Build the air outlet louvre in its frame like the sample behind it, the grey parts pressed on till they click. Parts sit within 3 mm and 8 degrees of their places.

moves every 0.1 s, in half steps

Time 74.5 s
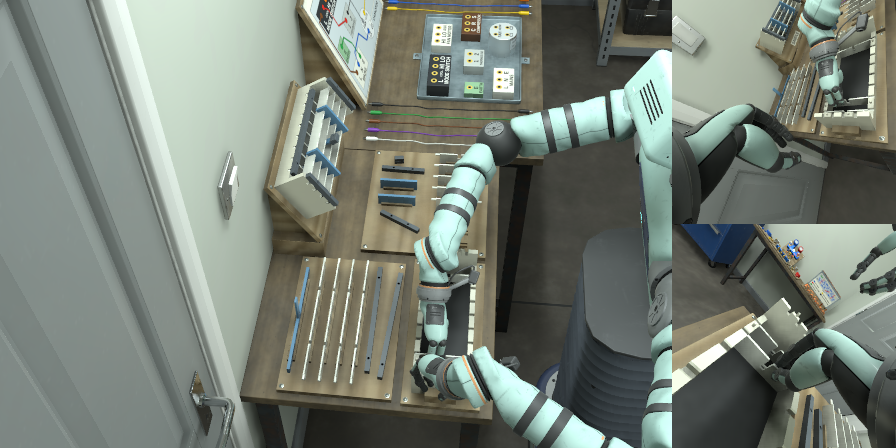C550 R528872478494599485491484402000t512534603i517543605m503543605e566822571 L524833437500600500567500426017t513476605i518446605m504445605e598801380

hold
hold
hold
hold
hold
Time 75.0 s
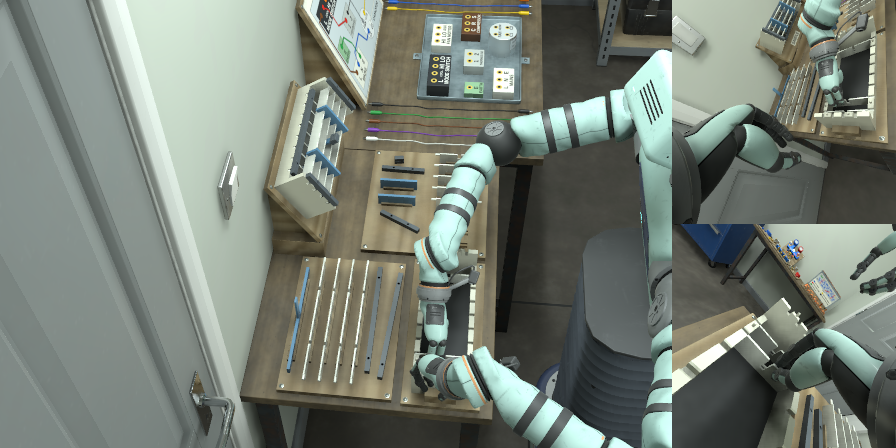C550 R528872478494599485491484402000t512534603i517543605m503543605e566822571 L524833437500600500567500426017t513476605i518446605m504445605e598801380

Rt503530483i498479488m502485490
Rt501512495i499491496m501494497
Rt500499500i500501500m500501500
Rt500499500i500501500m500501500
Rt500499500i500502500m500502500
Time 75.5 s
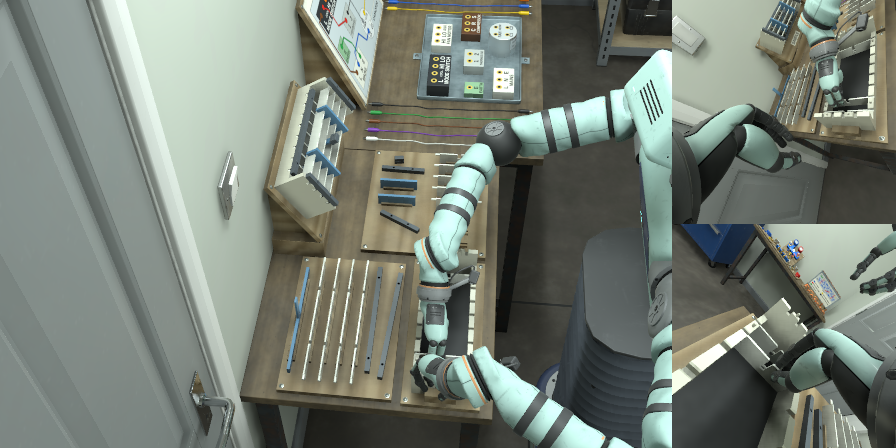C550 R528872478494599485491484402000t512532604i517545605m503544606e566822571 L524833438500600500567500426017t513476605i518446605m504445605e598801380

Rt500498500i500502500
Rt500495500i500505500m500506500
Rt500493500i500506500m500508499
Rt501495501m500507500
Rt501498501
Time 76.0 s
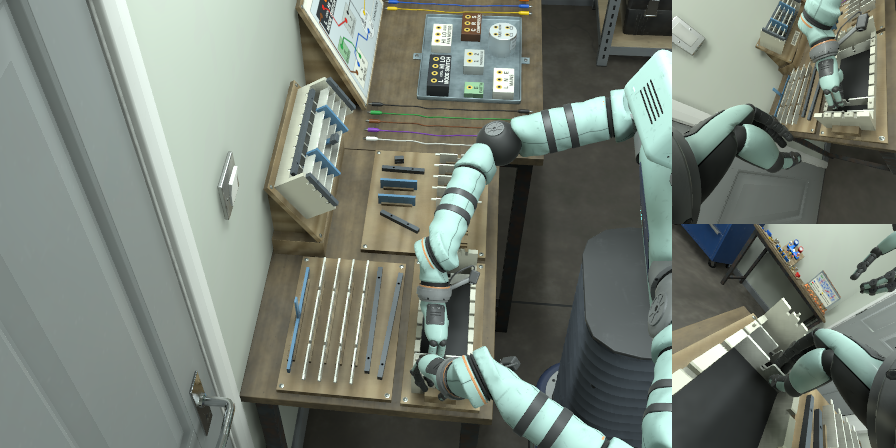C550 R528872478494599485491484402013t512526604i517551605m503552605e566822571 L524833438500600500567500426017t513476605i518446605m504445605e598801380

Rm500501500
R504490502
R504480502
R504464502
R502452505
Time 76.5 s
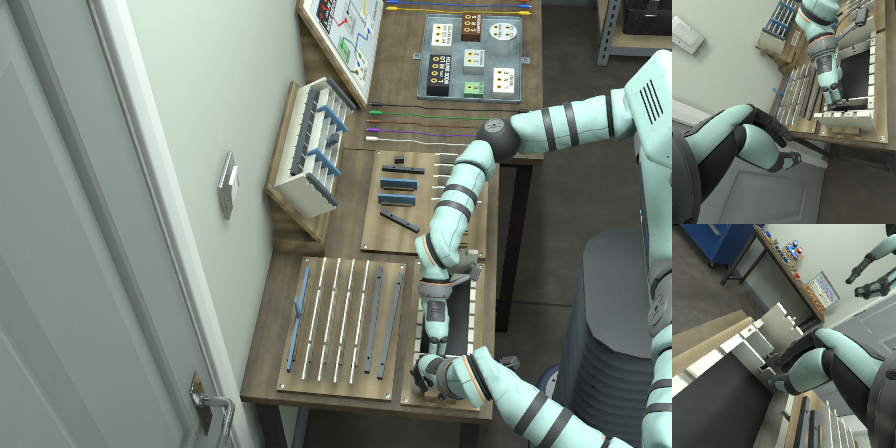C550 R528868478494599485491484402014t513526605i517552605m503553605e566819572 L524833438500600500567500426017t513476605i518446605m504445605e598801380

R504436522
R507426542e495454545
R512446569498500499500e504466567
R516474591
R516490603499502497500
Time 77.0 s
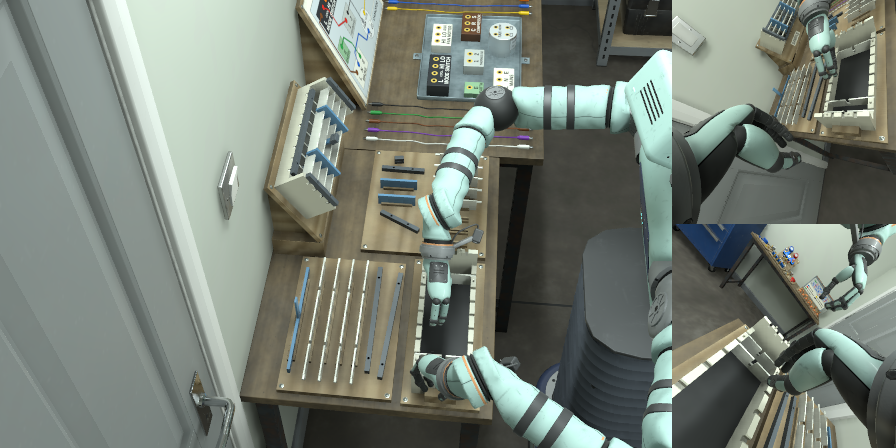C550 R530855492493598484491483402014t513526605i517552605m503553605e567811587 L524833437500600501567500426017t513476605i518446605m504445605e598801380

R516496603
R516498603499500497500
R516500603499500497500
R516500603499500497500
R516500603499500497500
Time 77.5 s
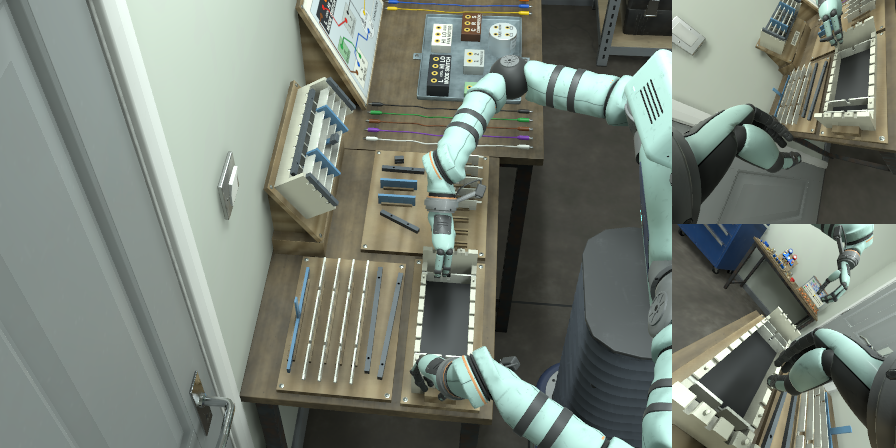C550 R534854517494598483489482402014t513526605i517552605m503553605e578812611 L524833438500600501567500426017t513476605i518446605m504445605e599801380

R516500603
R516500605499502497500e555494562
R516498605
R516498603499500497500
R516500603499500497500
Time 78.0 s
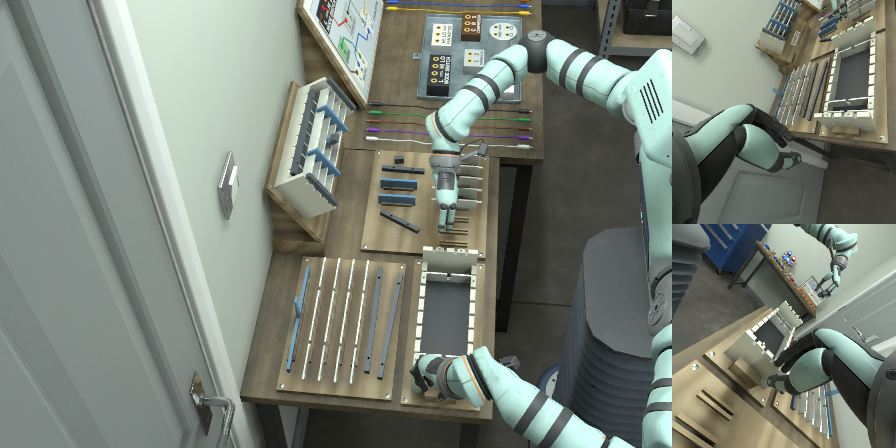C550 R538854548496598482488481403014t513526605i517552605m503553605e594811629 L524833438500600500567500426017t513476605i518446605m504445605e599801380

R515500602
R515502602499502497500
R516508600
R512532585e537502519
R509558565e522516509
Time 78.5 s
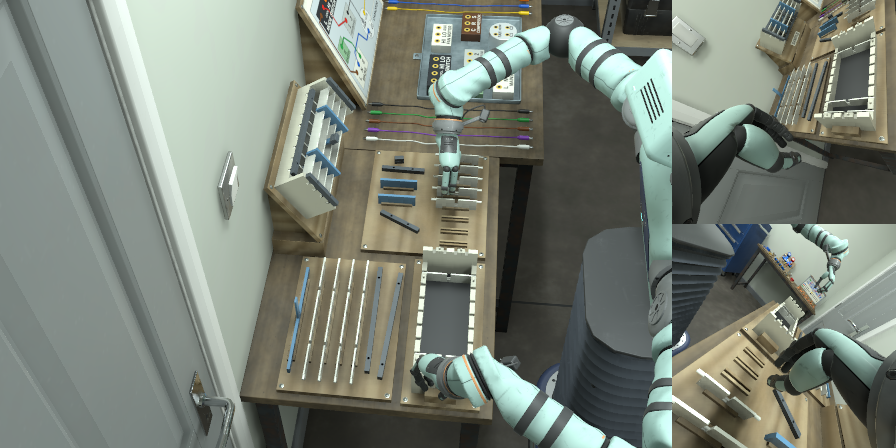C550 R542858575497598481487480403014t513526605i517552605m503553605e609810637 L524833438500600500567500426017t513476605i518446605m504445605e598801380

R505560539
R504548513
R504528502500500500500
hold
R503498499
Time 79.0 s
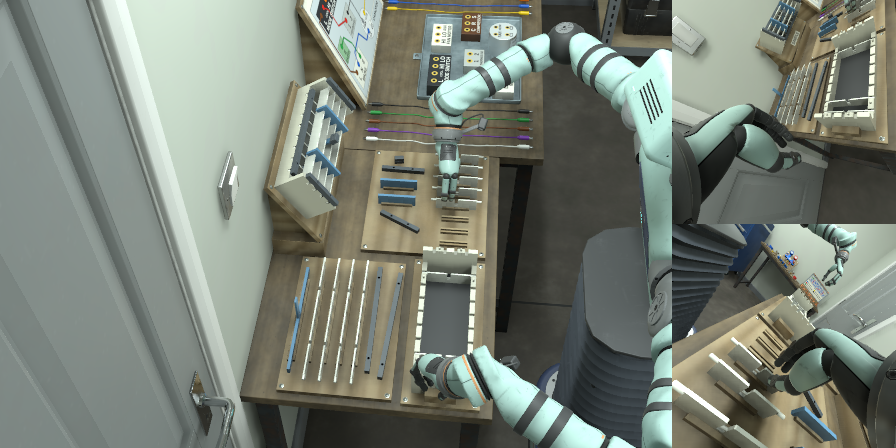C550 R543869580497598480487480403014t513526605i517552605m503553605e611815638 L524833438500600500567500426017t513476605i518446605m504445605e598801380

hold
hold
hold
hold
R501498498
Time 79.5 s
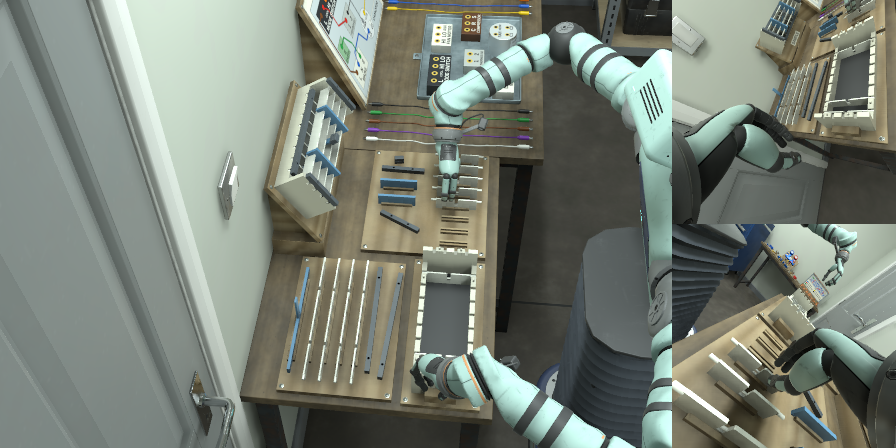C550 R543869580497598480487480403014t513526605i517552605m503553605e611815638 L524833438500600500567500426017t513476605i518446605m504445605e598801380

hold
hold
hold
hold
hold
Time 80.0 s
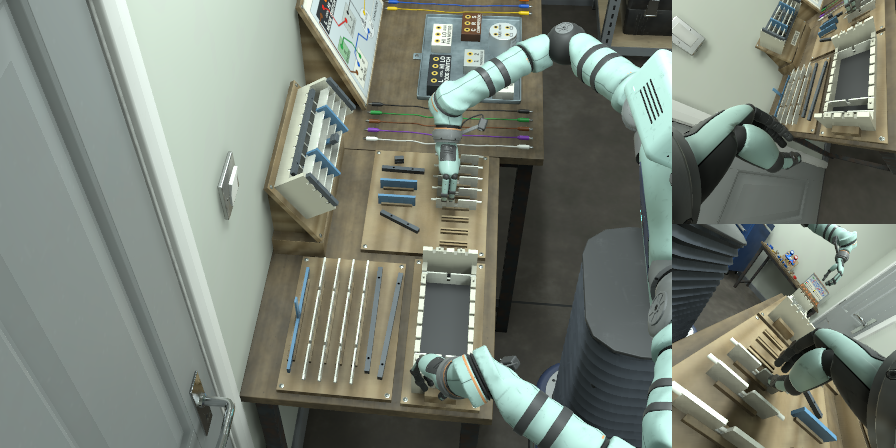C550 R543869579497598480487480403014t513526605i517552605m503553605e611815637 L524833438500600500567500426017t513476605i518446605m504445605e598801380

hold
hold
hold
hold
hold
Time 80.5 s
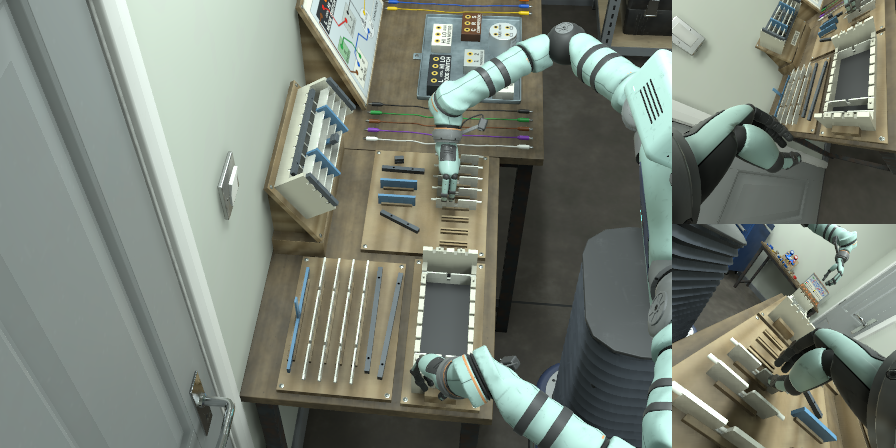C550 R543869579497598480487480403014t513526605i517552605m503553605e611815637 L524833438500600500567500426017t513476605i518446605m504445605e598801380

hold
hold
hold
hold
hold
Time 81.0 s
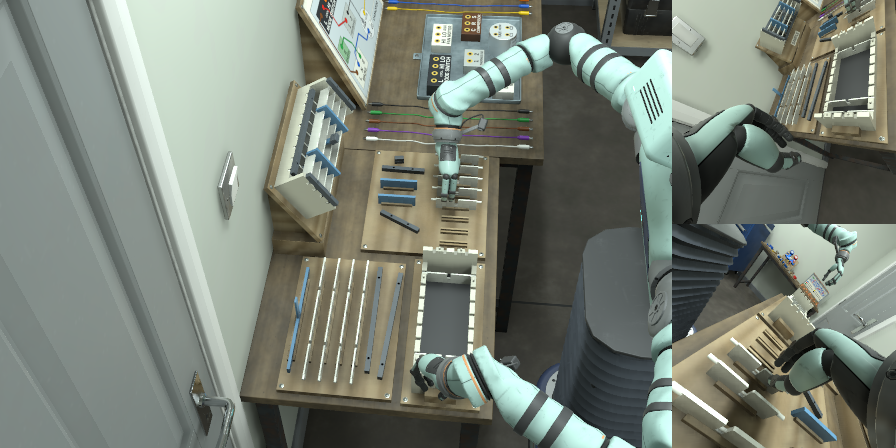C550 R543869579497598480487480403014t513526605i517552605m503553605e611815637 L524833438500600500567500426017t513476605i518446605m504445605e598801380

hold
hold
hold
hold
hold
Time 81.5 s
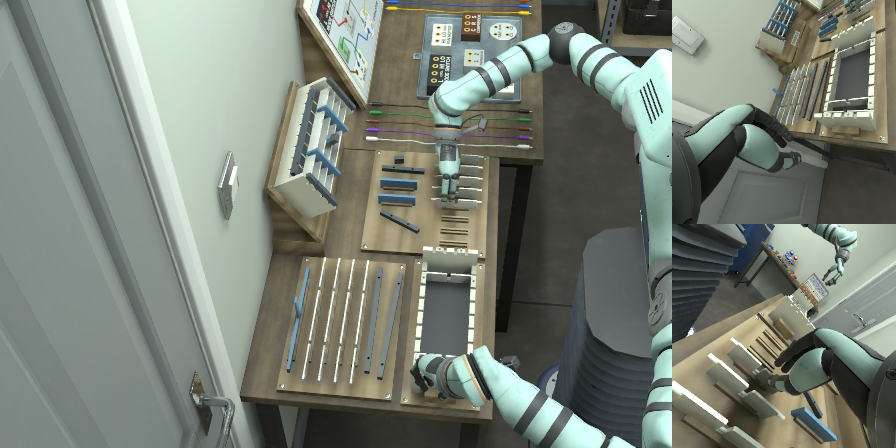C550 R543869579497598480487480403014t513526605i517552605m503553605e611815637 L524833438500600500567500426017t513476605i518446605m504445605e598801380

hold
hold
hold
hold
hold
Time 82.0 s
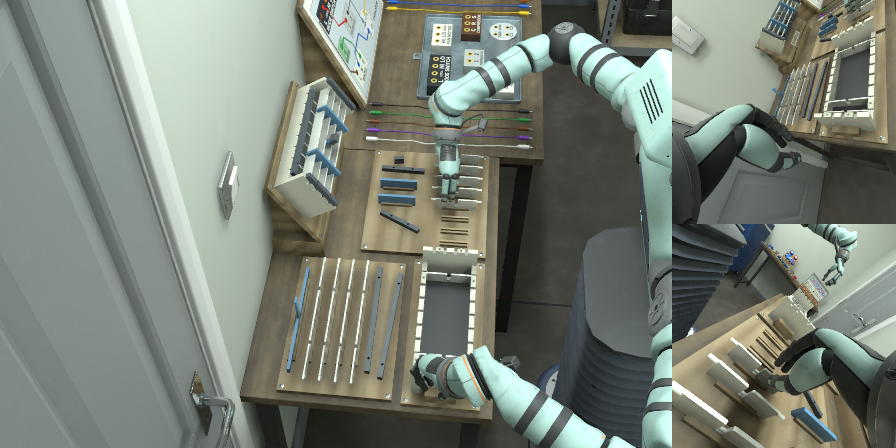C550 R543869579497598480487480403014t513526605i517552605m503553605e611815637 L524833438500600500567500426017t513476605i518446605m504445605e598801380

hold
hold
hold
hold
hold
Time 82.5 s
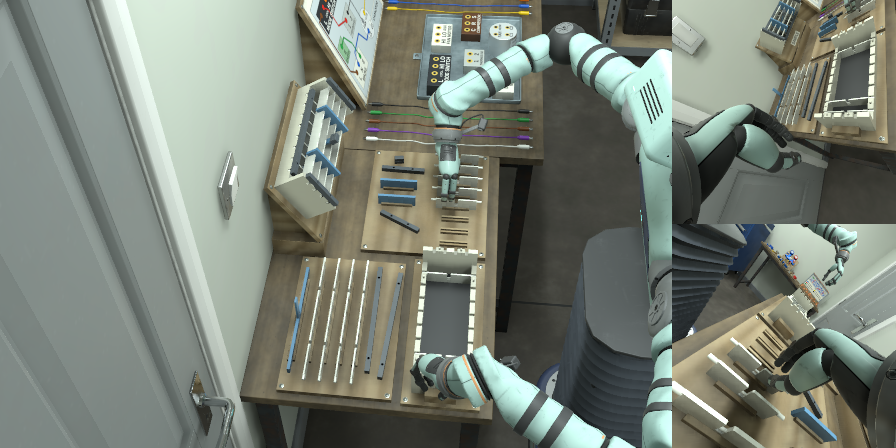C550 R543869579497598480487480403014t513526605i517552605m503553605e611815637 L524833438500600500567500426017t513476605i518446605m504445605e598801380

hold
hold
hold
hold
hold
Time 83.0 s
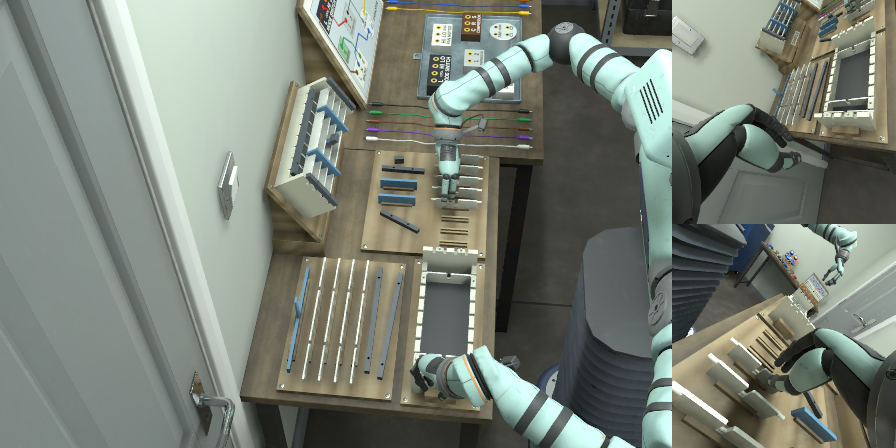C550 R543869579497598480487480403014t513526605i517552605m503553605e611815637 L524833438500600500567500426017t513476605i518446605m504445605e598801380

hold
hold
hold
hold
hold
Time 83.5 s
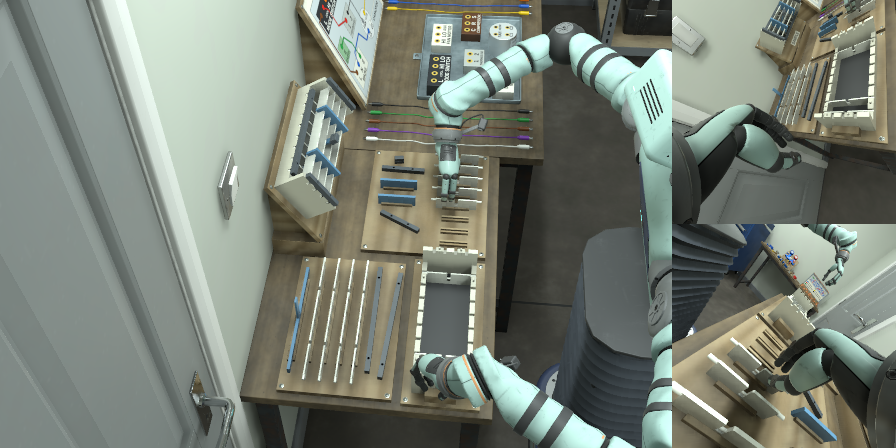C550 R543869579497598480487480403014t513526605i517552605m503553605e611815637 L524833438500600500567500426017t513476605i518446605m504445605e598801380

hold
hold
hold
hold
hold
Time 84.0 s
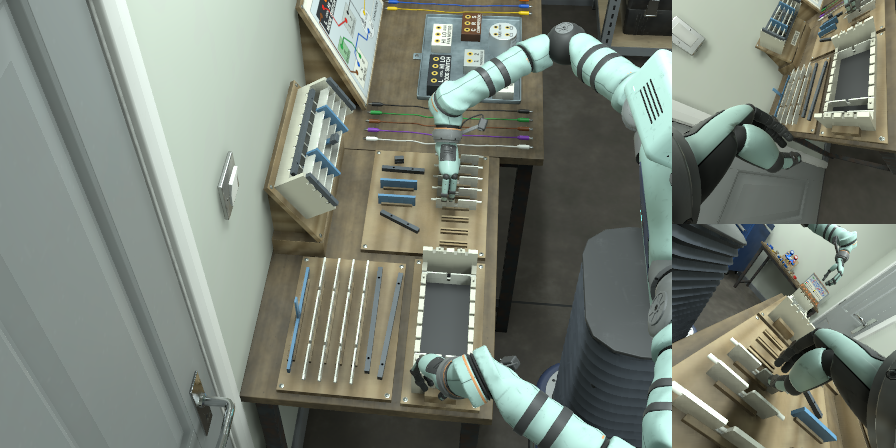C550 R543869579497598480487480403014t513526605i517552605m503553605e611815637 L524833438500600500567500426017t513476605i518446605m504445605e598801380

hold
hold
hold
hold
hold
